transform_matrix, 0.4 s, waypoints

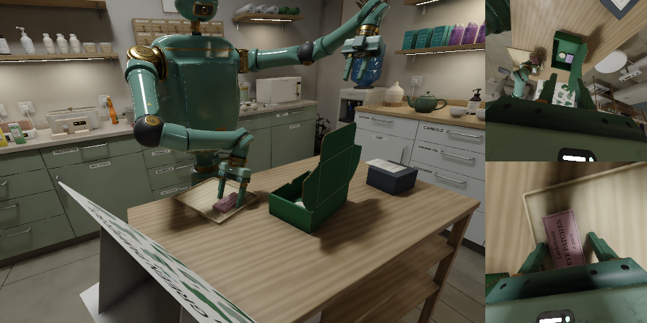R 381 -171 21, 3 -39 -92, -100 -7 0, 82. L 602 219 398, 0 -46 -89, 100 0 0, 35. Camera 922 -598 444, -68 63 -38, 70 72 -5
right matrix: 0.065 -0.997 0.033 0.381 -0.919 -0.073 -0.388 -0.171 0.389 -0.005 -0.921 0.021; gripper: 0.082
left matrix: 0.002 1.000 -0.003 0.602 0.888 -0.003 -0.460 0.219 -0.460 -0.002 -0.888 0.398; gripper: 0.035

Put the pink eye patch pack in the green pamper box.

right matrix: 0.066 -0.997 0.036 0.381 -0.920 -0.074 -0.385 -0.171 0.387 -0.008 -0.922 0.021; gripper: 0.050
left matrix: 0.008 1.000 -0.004 0.602 0.888 -0.009 -0.459 0.219 -0.459 0.000 -0.888 0.398; gripper: 0.036
